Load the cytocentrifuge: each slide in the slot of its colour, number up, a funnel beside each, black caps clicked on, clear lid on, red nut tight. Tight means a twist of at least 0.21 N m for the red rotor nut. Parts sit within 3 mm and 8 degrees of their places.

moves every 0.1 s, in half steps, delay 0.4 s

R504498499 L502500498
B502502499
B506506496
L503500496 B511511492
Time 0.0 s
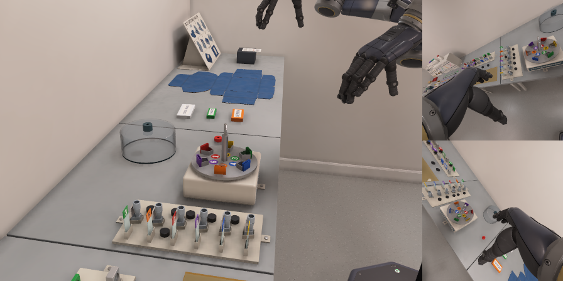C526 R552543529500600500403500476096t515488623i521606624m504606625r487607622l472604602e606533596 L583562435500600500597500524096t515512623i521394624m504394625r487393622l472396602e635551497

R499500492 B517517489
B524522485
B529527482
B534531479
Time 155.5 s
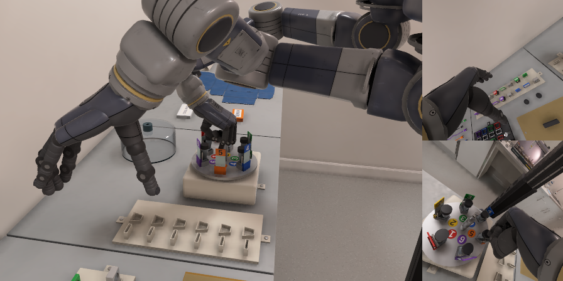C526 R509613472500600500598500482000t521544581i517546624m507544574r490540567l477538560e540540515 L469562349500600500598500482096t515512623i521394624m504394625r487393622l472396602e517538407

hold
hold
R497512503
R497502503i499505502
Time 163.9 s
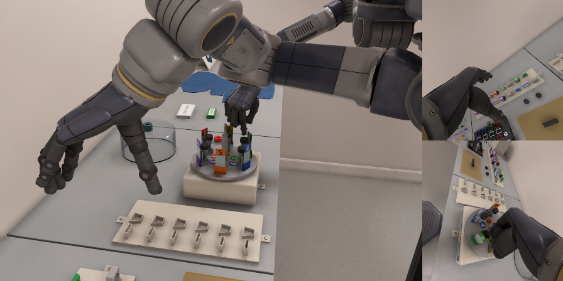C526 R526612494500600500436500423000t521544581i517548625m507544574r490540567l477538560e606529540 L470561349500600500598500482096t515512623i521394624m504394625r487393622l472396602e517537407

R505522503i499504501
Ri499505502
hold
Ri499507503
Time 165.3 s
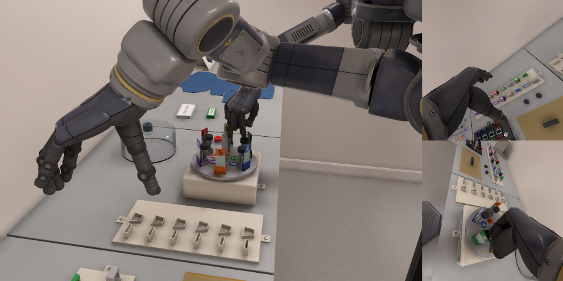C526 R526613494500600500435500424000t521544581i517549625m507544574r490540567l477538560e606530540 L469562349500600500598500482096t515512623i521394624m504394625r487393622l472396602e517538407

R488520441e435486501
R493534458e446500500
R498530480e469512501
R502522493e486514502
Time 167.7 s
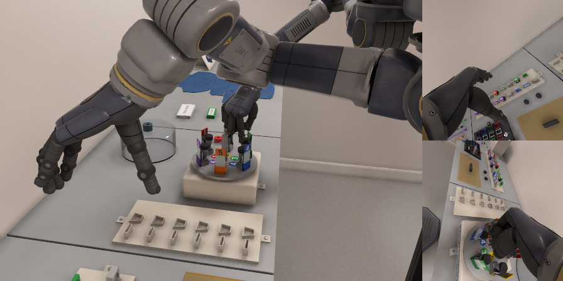C526 R523608479500600500434500425000t521544581i517549625m507544574r490540567l477538560e595520539 L469561349500600500598500482096t515512623i521394624m504394625r487393622l472396602e517537407

hold
R503498497t500500502i499504501m500499501
Rt499498517i499517504m499500512
Rt497481538i501532505m498513534l501500500
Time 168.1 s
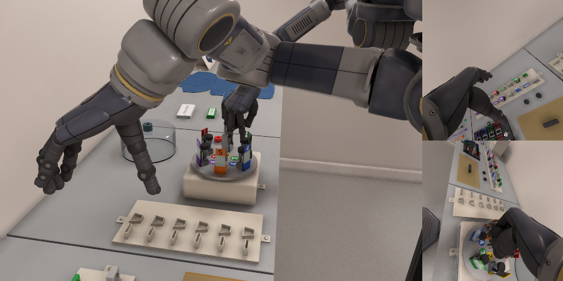C526 R523607479500600500434500425000t521544581i517546624m507544574r490540567l477538560e595520539 L469561349500600500598500482096t515512623i521394624m504394625r487393622l472396602e517537407

Rt495458540i502547500m499544546
Rt495448524i505537497m501558536l501501500
Ri506528495m502547516
Rt499480498m501525502
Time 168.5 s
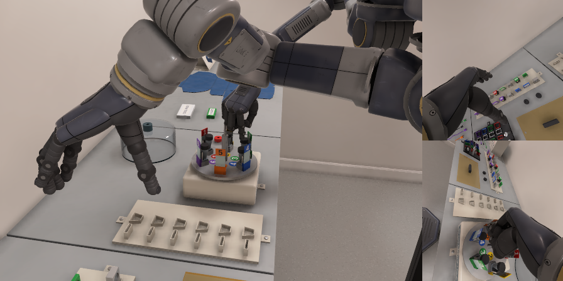C526 R523607479500600500434500425000t521544585i517552626m506543578r490540567l477538560e595520539 L470561349500600500598500482096t515512623i521394624m504394625r487393622l472396602e517537407

hold
hold
hold
hold
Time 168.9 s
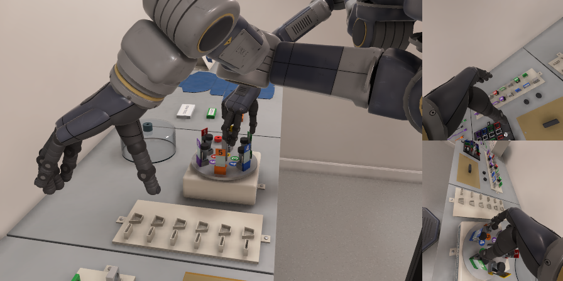C526 R523607479500600500434500425087t515495625i521596627m506597626r490540567l478539560e595520539 L469561349500600500598500482096t515512623i521394624m504394625r487393622l472396602e517537407

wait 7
R485488513500512500500t500511501i500494500m500493500
R467478529500524500500t500517501i500489500m500488500e499496498
R443484547500534500500t500515501i500489500m500488500e492512502
R425496561500544500500t500513500i500489500m500488500e473510502
R417506570501548502500t500514500i500488500m500488500e462504499
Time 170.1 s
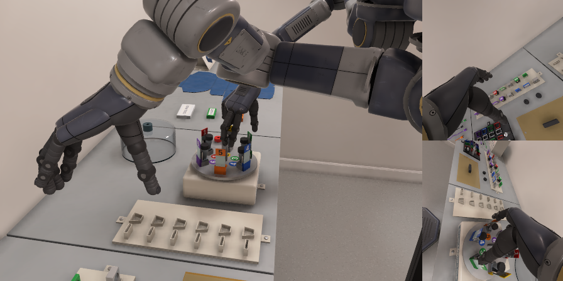C526 R523607479500600500434500425096t515488623i523603625m506606625r490540567l478539560e595520539 L469562349500600500598500482096t515512623i521394624m504394625r487393622l472396602e517537407

R415510570501550502500t500512500i500488500m500488500e451504496
R417514570500550500500t500505500i500490500m500488500e449512497
R417514570502550499500t500503500i500495500m500495500e444512494
R417518570502550501500t500498500i501500500m500499500e433504487
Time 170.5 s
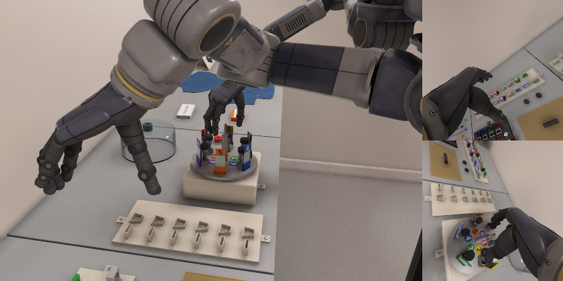C526 R511604489500600500417500444071t515505624i523591625m506592625r490540567l478539560e593520539 L470561349500600500598500482096t515512623i521394624m504394625r487393622l472396602e517537407

R417518570502550501500t500504500i500498500m500499500r500501499l501500499e428504483
R417520570502550501500t500501500i500499500m500498500l501500500e425514479
R417522570501550502500t500504500i500497500e423522475
R417522570501550502500t499500500i500499500e422530470
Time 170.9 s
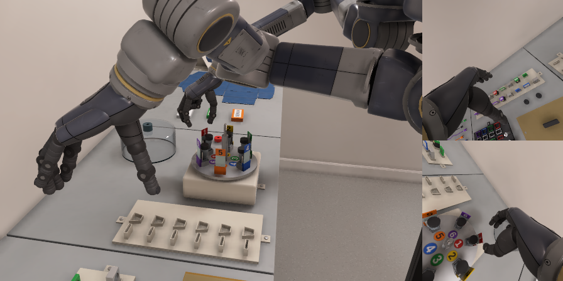C526 R492608504501600499402500478047t515516624i523577626m506578625r490540567l478539560e582523538 L469562349500600500598500482096t515512623i521394624m504394625r487393622l472396602e517537407

R419524569502550499500t500499500i500500499e417540463
R420526566502548499500t500499500i500501500e417548454
R426526560502544501500
R448526543502534501500
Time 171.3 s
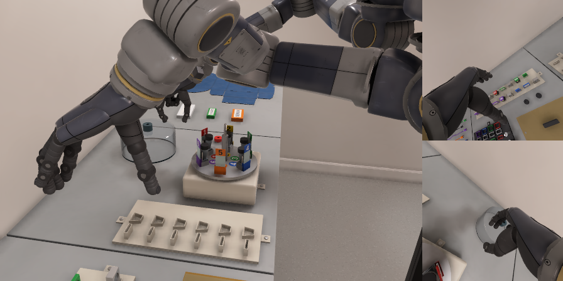C526 R472612520500600499401500516044t515518624i524576626m506577625r490540566l479539560e567525534 L469561349500600500598500482096t515512623i521394624m504394625r487393622l472396602e517537407

R470522524502522501500
R488512510
hold
R504498499
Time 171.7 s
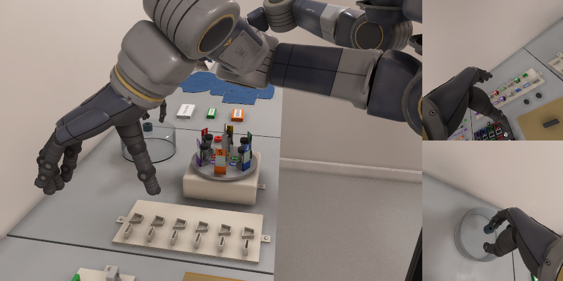C526 R454618534500600499413501550044t515517624i524577625m506577625r490540566l479539560e550535525 L469562349500600500598500482096t515512623i521394624m504394625r487393622l472396602e517538407

hold
hold
hold
R501512498t500505500i500495500m500495500
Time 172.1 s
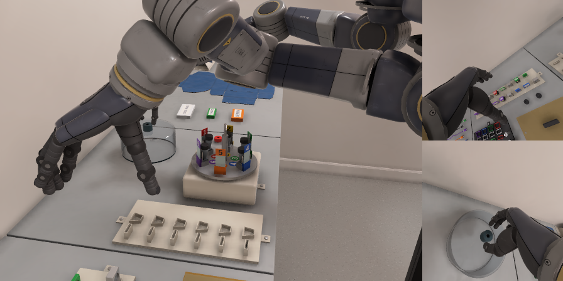C526 R450621538500600500419500558044t515517624i524577626m506577625r490540566l479539560e545540520 L469562349500600500598500482096t515512623i521394624m504394625r487393622l472396602e517538407

R502524499500502500500
R502522499t500505500i500495500m500495500
R502516499t500504500i500495500m500495500
Rt500504500i500495500m500495500
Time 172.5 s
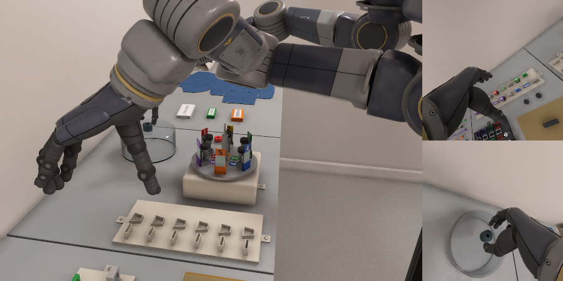C526 R450621538500600500419500558044t515517624i524577626m506577625r490540566l479539560e545540520 L469562349500600500598500482096t515512623i521394624m504394625r487393622l472396602e517538407

Rt500504500i500494500m500495500
Rt500499500i500494500m500495500
Rt500499500i500494500m500495500
Rt500503499i500499499m500499499
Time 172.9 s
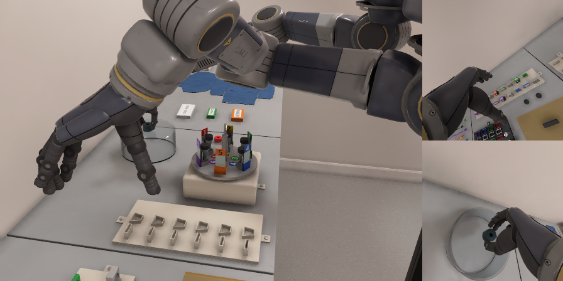C526 R450627538500600500419500559033t515523624i524570626m506571625r490540566l479539560e544544519 L469562349500600500598500482096t515512623i521394624m504394625r487393622l472396602e517538407

Rt501515497i499496498m500497498r500500499l500500499
Rt502525493i499492497m500493496r500500497l500500497
Rt503529490i498488496m500488495
Rt502527491i498487496r500500497l501500497
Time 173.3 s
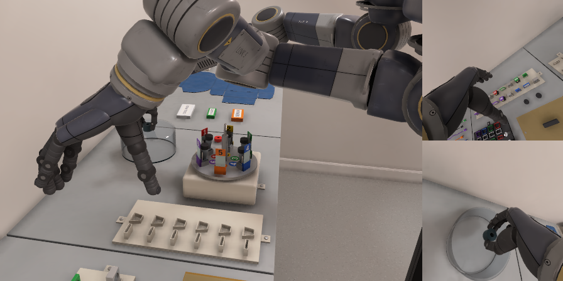C526 R450627538500600500419500559027t515522625i524564626m506565626r490540566l479539560e544544519 L469562349500600500598500482096t515512623i521394624m504394625r487393622l472396602e517538407

Rm499487495r500500497l501501498
Rl501501498
Rr500500497l500500498
hold
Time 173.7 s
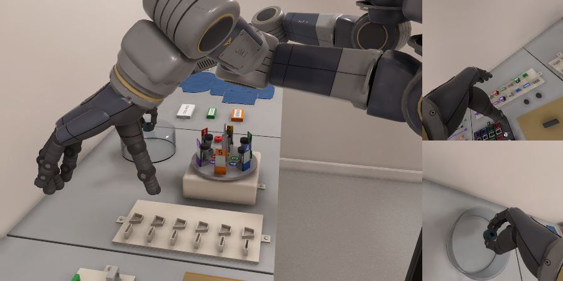C526 R450627538500600500419500559023t515527624i524564625m506566625r490540563l479539557e544544519 L469562349500600500598500482096t515512623i521394624m504394625r487393622l472396602e517538407

Rr500501497l500500498
R505496496
R505494496
Rr500501498l500501498
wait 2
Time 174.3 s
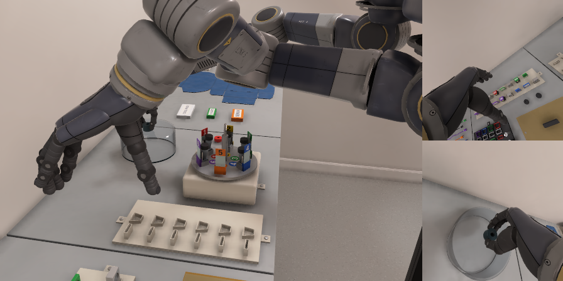C526 R449627538500600500419500559023t515527624i524564625m505565625r490540559l479540554e544544519 L469562349500600500598500482096t515512623i521394624m504394625r487393622l472396602e517538407

R503478497500496500500r499501499l500501499
R507456496500490500500e507474510
R515432489500478500500
R526416477500466500500
R542406466500458500500
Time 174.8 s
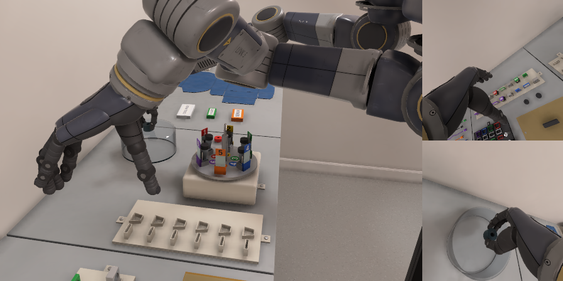C526 R450627538500600500419500559023t515527624i524564625m505565625r490542556l478541551e544544519 L469562349500600500598500482096t515512623i521394624m504394625r487393622l472396602e517538407

R555406454500452500500e569450541
R563410445500448500500e572458536
R567416440500448500500e570470531
R572424436498448501500e571480526
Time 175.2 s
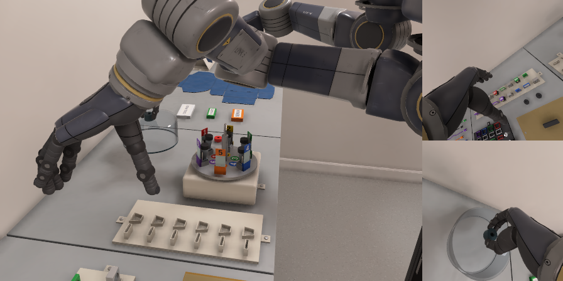C526 R452614536500600500411500545023t515527624i524564625m505565625r490542556l478542550e551535525 L469562349500600500598500482096t515512623i521394624m504394625r487393622l472396602e517537407

R574430435498448499500
R577434432499450498500
R579436432499450498500e554500513
R581442429498448499500e551500509
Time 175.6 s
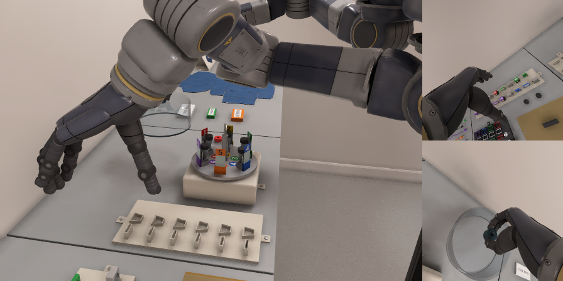C526 R465596526500600501400500509023t515527624i524564625m505565625r489542556l478542550e568525534 L470561349500600500598500482096t515512623i521394624m504394625r487393622l472396602e517537407

R582446427498448501500e546502507
R586452425498448501500e542510506
R588462425499448498500e533512505
R584480426499450498500e526516504
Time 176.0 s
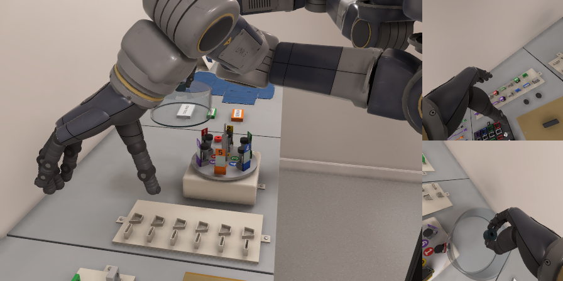C526 R482582512500600501404500472023t515527624i524564625m505565625r489542556l478542550e583523538 L469562349500600500598500482096t515512623i521394624m504394625r487393622l472396602e517537407

R577498432498456499500e522520504
R552526452498468499500
R524554476499478498500
R508580491e491550505
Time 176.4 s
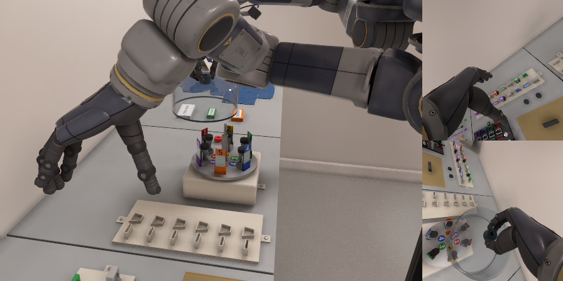C526 R501572498499600501422500437023t515527624i524564625m505565625r489542556l478542550e593523540 L470561349500600500598500482096t515512623i521394624m504394625r487393622l472396602e517537407

R503590497e497544503
R503572497e497536503
R503546497e496524499
R503520497e498512501
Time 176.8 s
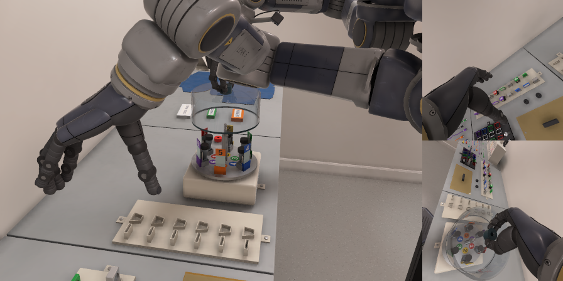C526 R512578488500600501441500420023t515527624i524564625m505565625r489542556l478542550e596530541 L470561349500600500598500482096t515512623i521394624m504394625r487393622l472396602e517537407

Re498504501
hold
R501496498
hold
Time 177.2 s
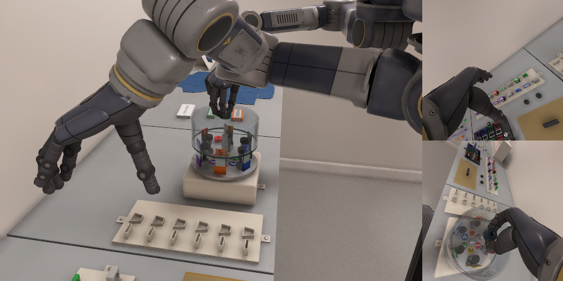C526 R512594488500600500441500419023t515527624i524564625m505565625r489542556l478542550e596538541 L469561350500600500598500482096t515512623i521394624m504394625r487393622l472396602e517537407

hold
hold
R501498498
hold
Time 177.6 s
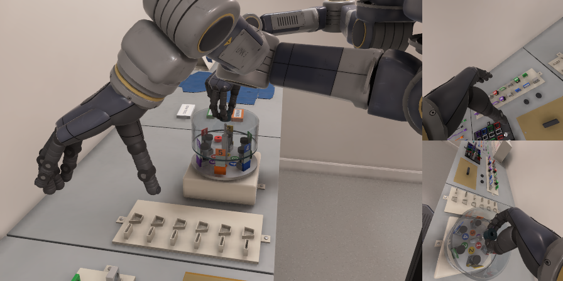C526 R512595488500600500441500419023t515527624i524564625m505565625r489542556l478542550e596538541 L469562349500600500598500482096t515512623i521394624m504394625r487393622l472396602e517537407

hold
hold
R505504496
R507510496
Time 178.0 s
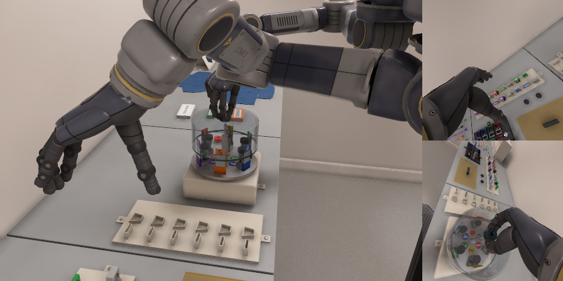C526 R512596488500600500441500419023t515527624i524564625m505565625r489542556l478542550e596538541 L469561349500600500598500482096t515512623i521394624m504394625r487393622l472396602e517537407

R505514496
R503514497
R501518498e491508499
R501522498e491510499
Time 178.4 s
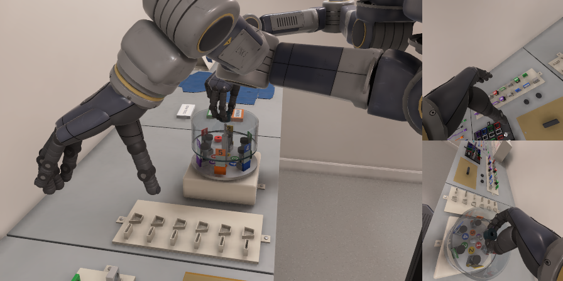C526 R512596488500600500441500419023t515527624i524564625m505565625r489542556l478542550e596539541 L469562349500600500598500482096t515512623i521394624m504394625r487393622l472396602e517537407

R501522498e496512499
R503520497e493512498
R503514497e493510498
R503508497e496506499
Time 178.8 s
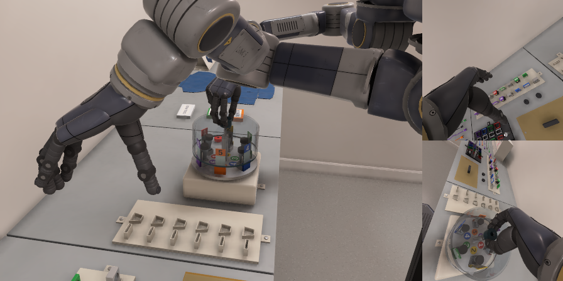C526 R513601488500600500441501419023t515527624i524564625m505565625r489542556l478542550e596541541 L469561349500600500598500482096t515512623i521394624m504394625r487393622l472396602e517537407

Re496502499
hold
hold
hold
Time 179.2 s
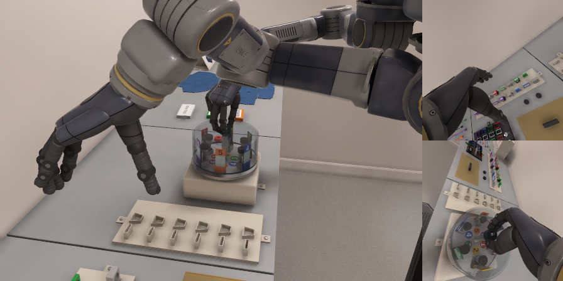C526 R513606488500600500441500419023t515527624i524564625m505565625r489542556l478542550e596544541 L469562349500600500598500482096t515512623i521394624m504394625r487393622l472396602e517537407

R501498498t501513497i499493498m500493498
R501496498t500501500i500499500m500499500
Rt500499500i500502500m500501500
Rt500498500i500503500m500503500
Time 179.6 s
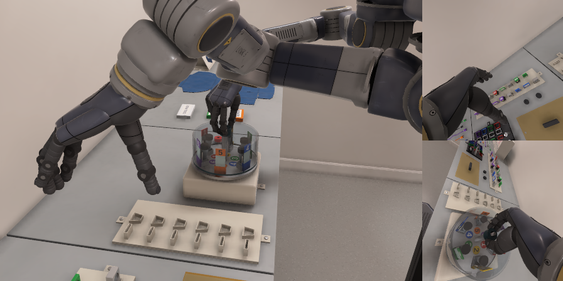C526 R513606488500600500441500419023t515527624i524564625m505565625r489542556l478542550e596544541 L469562349500600500598500482096t515512623i521394624m504394625r487393622l472396602e517537407

Rt500497500i500504500m500504500
R504492499t500493500i500508500m500508500r500499502l500499501
R502476499t500492500i500510500m500508500r500498506l501498505
R501458504500504500500m501506500r500499505l500499504e505476503
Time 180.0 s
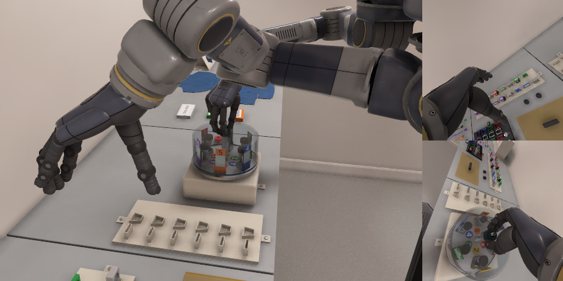C526 R513606488500600500441500419026t515524625i524565625m505567626r489542556l478542550e596544541 L469562349500600500598500482096t515512623i521394624m504394625r487393622l472396602e517537407

R501450523498508501500t500498500l501499506e511472501
R501458550500512500500r500500502l501499504
R501486577500516500500r500500502
R498516597500518500500r500500502l500500502e529518497
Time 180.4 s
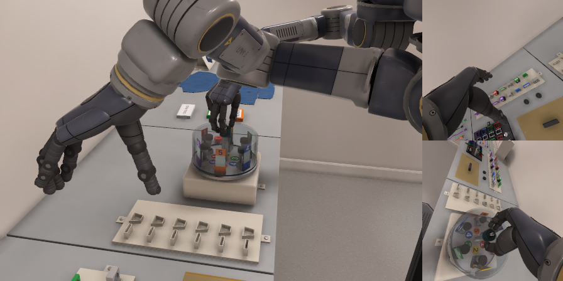C526 R513604488500600500441500419040t515518625i524573625m505574626r490541558l478541552e596543541 L470562349500600500598500482096t515512623i521394624m504394625r487393622l472396602e517537407

R498538603500518500500r500500502e518524497
R499550599500518500500r500500502l500500501e511530496
R500556594500518500500r500500502e507536496
R499560590502518499500e501534496
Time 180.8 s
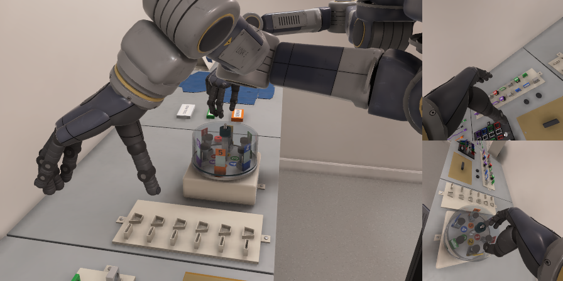C526 R512596498500600500434500425045t515516625i524577625m506577626r490541562l479539558e601540541 L470562349500600500598500482096t515512623i521394624m504394625r487393622l472396602e517537407

R498564589502518499500r500499501e490540495
R499566586502518501500e486542494
R498570582502518501500e483540493
R498572580502520499500e475538493
